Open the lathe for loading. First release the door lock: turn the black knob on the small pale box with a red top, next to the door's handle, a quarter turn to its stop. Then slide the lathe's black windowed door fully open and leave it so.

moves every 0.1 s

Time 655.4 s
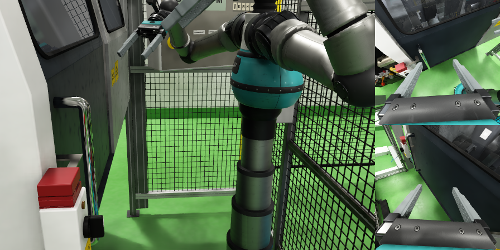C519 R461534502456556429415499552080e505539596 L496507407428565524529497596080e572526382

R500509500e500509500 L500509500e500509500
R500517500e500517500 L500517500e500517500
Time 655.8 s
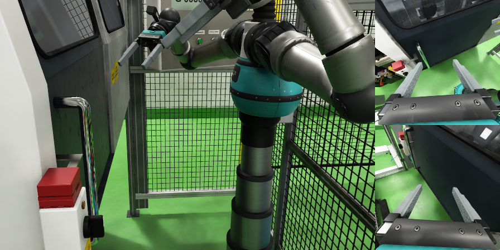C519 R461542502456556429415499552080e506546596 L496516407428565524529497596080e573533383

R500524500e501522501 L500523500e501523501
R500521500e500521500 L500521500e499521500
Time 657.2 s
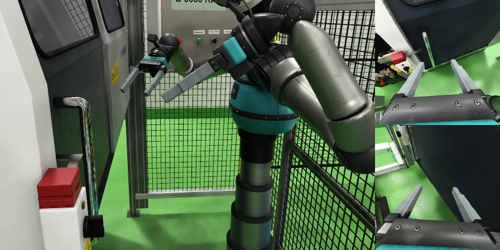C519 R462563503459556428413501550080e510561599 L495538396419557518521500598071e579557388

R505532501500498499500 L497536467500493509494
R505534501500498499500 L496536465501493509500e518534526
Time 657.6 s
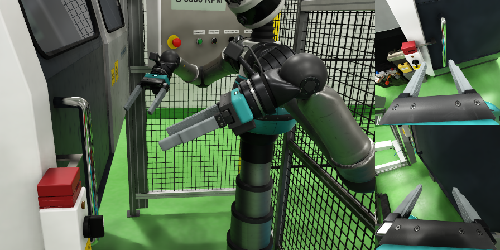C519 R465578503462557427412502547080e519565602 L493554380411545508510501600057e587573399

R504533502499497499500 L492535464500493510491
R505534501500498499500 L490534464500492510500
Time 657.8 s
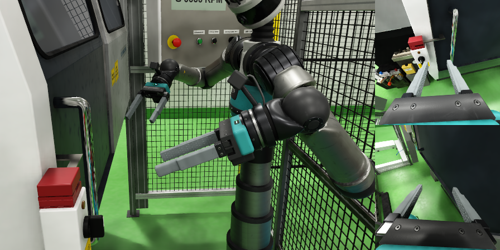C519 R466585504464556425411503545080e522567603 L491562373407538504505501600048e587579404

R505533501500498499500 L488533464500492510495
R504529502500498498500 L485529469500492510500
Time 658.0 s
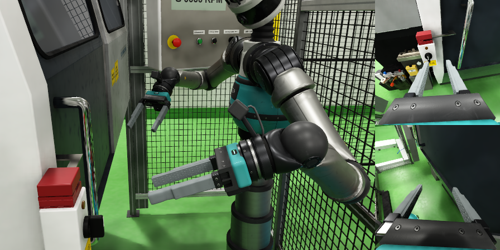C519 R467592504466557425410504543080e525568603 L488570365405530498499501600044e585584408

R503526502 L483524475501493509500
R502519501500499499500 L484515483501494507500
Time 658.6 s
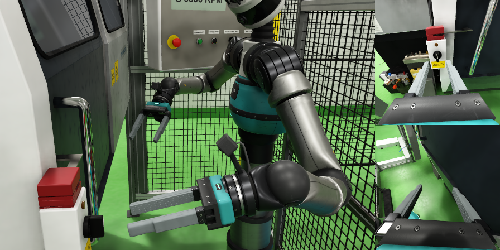C519 R468600504468557424409505542080e528570603 L481576358403521490490500600044e579590412

hold
L491501499500500500493
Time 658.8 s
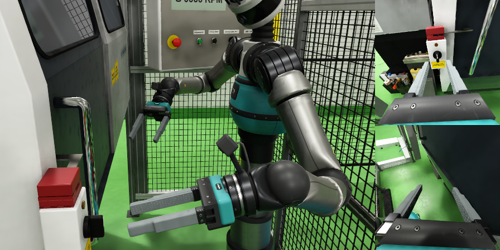C519 R468600504468557424409505542080e528570603 L481576358403521490490500600044e579591412

L482503498500500500485
R500500500 L477504497
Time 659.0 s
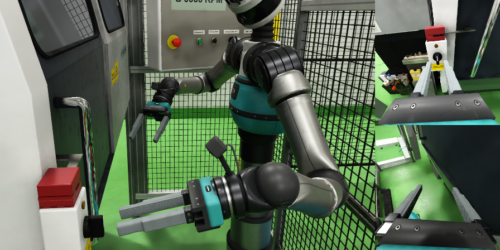C519 R468600504468557424409505542080e528570603 L476577358403521491490500600029e576590410

L477505497500500500493
L482504497
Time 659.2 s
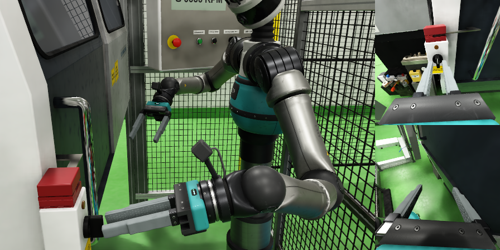C519 R468600504468557424409505542080e528570603 L471578357403520491491500600024e573590409

L488503499500500500483
L493501499
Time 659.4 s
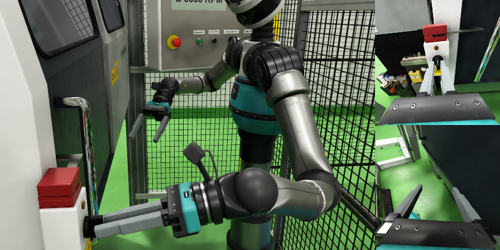C519 R468600504468557424409505542080e528570603 L469578357403521491491500600011e571590408

L497500500
hold
L499500499
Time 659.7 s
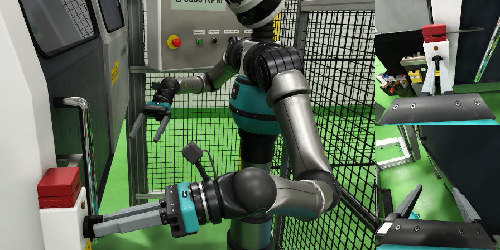C519 R468600504468557424409505542080e528570603 L469578357403521491491500600009e571590408

L499500499500500500496
hold
L499500499497500500500
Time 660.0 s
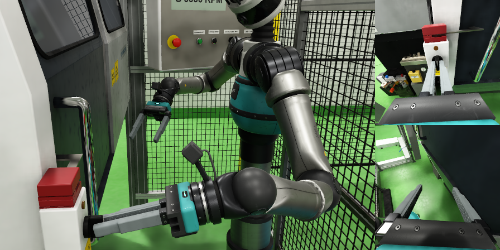C519 R468600504468557424409505542080e528570603 L469578357403521491491500600009e571590408

L499500499483503499500
L499500499468507497500
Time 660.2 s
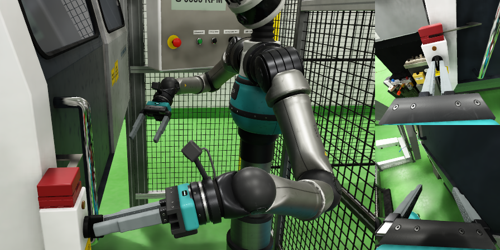C519 R468600504468557424409505542080e528570603 L469578357403520490493517598010e571590408

L499500499457510496500
L499500499450512495500
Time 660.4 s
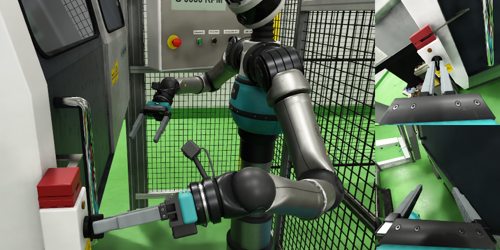C519 R468600504468557424409505542080e528570603 L468578357403520490501549587011e572589408

L499500499448512495500e500497497
L499500499448512495500
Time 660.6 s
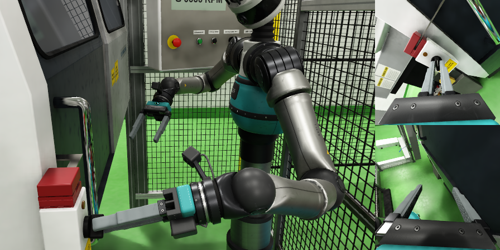C519 R468600504468557424409505542080e528570603 L468578357403520490509578561011e573589407

L499500499450512494500
L499500499454511494500
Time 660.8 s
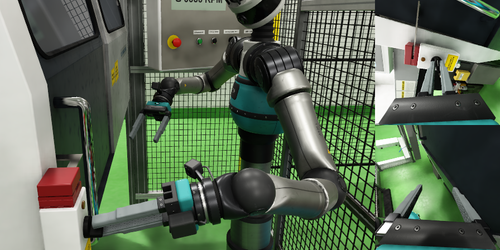C519 R468600504468557424409505542080e528570603 L468578357403520490517595528012e573588407

L499500499465508496500
L500500499476506497500
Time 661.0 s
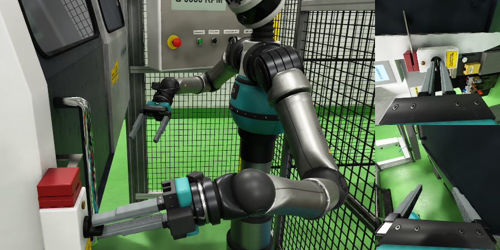C519 R468600504468557424409505542080e528570603 L468578357402519490519598505012e574588407

L500500499488503498500
L500500499496502498500
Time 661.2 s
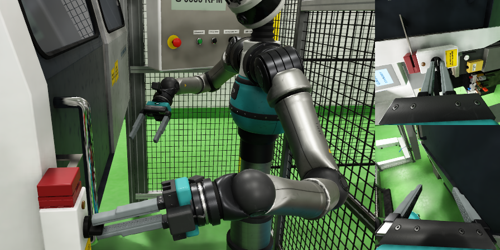C519 R468600504468557424409505542080e528570603 L468578357402519490520598500012e574588407

hold
hold
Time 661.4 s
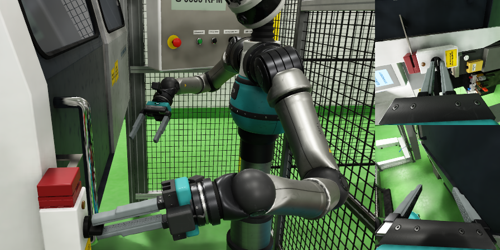C519 R468600504468557424409505542080e528570603 L468578357402520491520598500012e574588406

L500500499497501499514
hold
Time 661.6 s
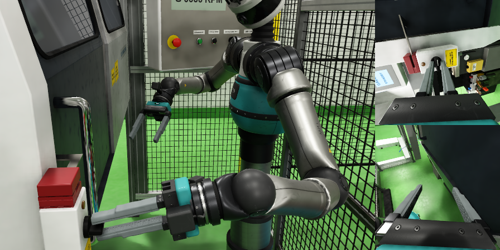C519 R468600504468557424409505542080e528570603 L468579357402520491520598499021e574587406

hold
hold
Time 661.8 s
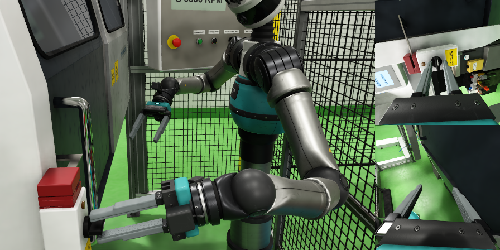C519 R468600504468557424409505542080e528570603 L468578357403520491521598498026e574587406

L504499502501499499508
L510496504504498499500
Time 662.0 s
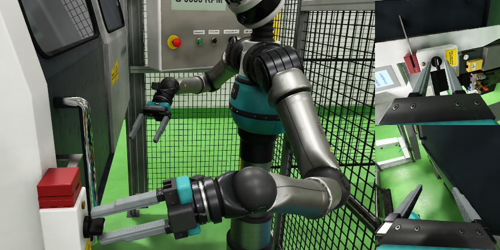C519 R468600504468557424409505542080e528570603 L469578357403521490521598499034e574587406

L512494506508497498508
L510493508512495496500
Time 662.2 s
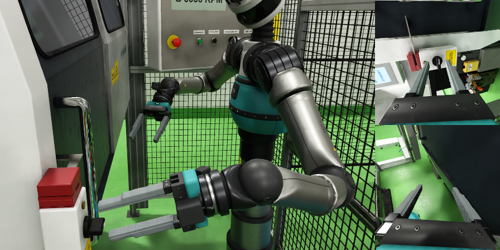C519 R468600504468557424409505542080e528570603 L472577359404524489523597507042e577587406

L505491511515494496507e506496498
L502489513517494497500e502497497
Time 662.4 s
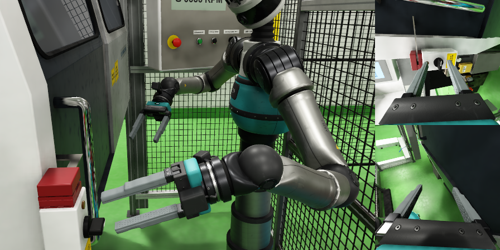C519 R468600504468557424409505542080e528570603 L473574361405528488525595520049e579586406

L500488515517494497507e500496495
L499488516517494496500
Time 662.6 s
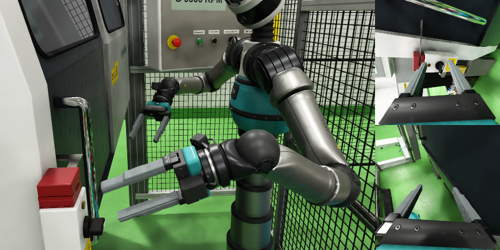C519 R468600504468557424409505542080e528570603 L473572365406532487527591533056e579585405

L497487518517494496500
L495485519517494497500
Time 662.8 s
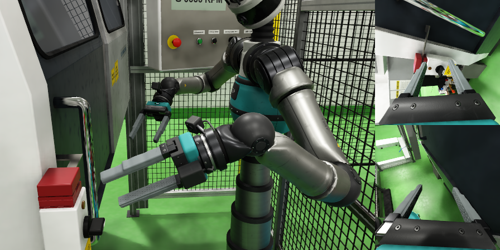C519 R468600504468557424409505542080e528570603 L472569369408537487527585546056e578583403

L493485520517495497500
L492485520518495497500
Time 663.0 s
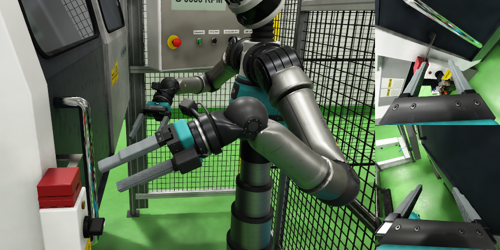C519 R468600504468557424409505542080e528570603 L471565373409540489527577557056e576582401

L492486520518495497500
L491486520517495498500
